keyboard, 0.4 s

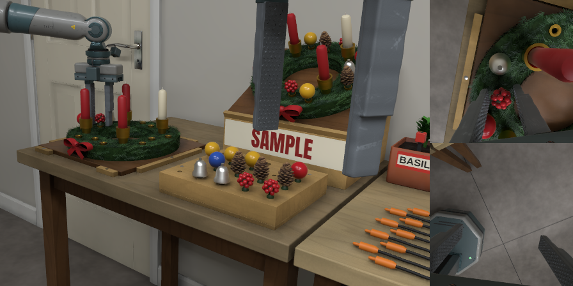R 80 89 362, 0 100 0, 38 0 -92, 128. L -323 295 1270, 0 100 -1, 97 -1 -23, 42. Base. Camera 358, 1 26 96, 100 -4 0

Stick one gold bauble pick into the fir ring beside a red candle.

L> r29
